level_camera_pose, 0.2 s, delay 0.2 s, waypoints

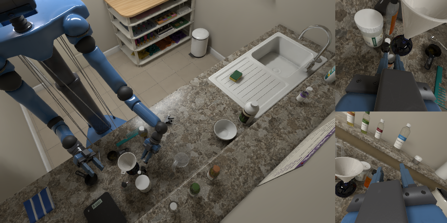R -397 939 230, 75 7 -65, -49 -60 -63, 48. L -186 1120 341, -48 61 -63, -79 0 61, 20. Base. Camera 1215, -4 86 52, 100 4 0
R401735308575507435451440437048 L453780335452561437421500561020 B500500500

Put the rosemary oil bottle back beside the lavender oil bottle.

R401735307575507435451440437048 L453787335452561436420499560018
